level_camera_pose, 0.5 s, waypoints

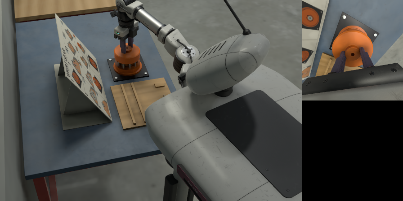R -87 1093 1506, 0 100 0, 57 0 82, 39. Base. Camera 1208, 1 68 73, 100 -2 0
R478773627500600500557500582039 B500500500

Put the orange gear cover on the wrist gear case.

R478776626500600500558500582029
